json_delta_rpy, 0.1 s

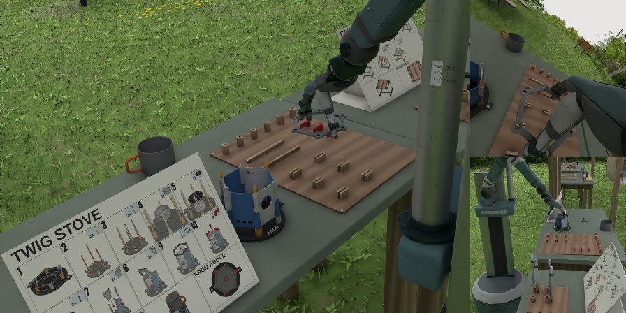R 265 533 169, -7 2 -100, 48 88 -1, 96, tips 15 -17 120, 21 108 123, 4 101 125. Base. Camera -734 -20 737, 68 55 -49, 58 -81 -10

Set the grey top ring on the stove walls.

{"arm": {"position": {"x": -0.4, "y": 0.2, "z": -0.2}, "grip": 0.96}, "base": {"forward": 4.4, "left": 0.1, "turn_left": 1.7}}
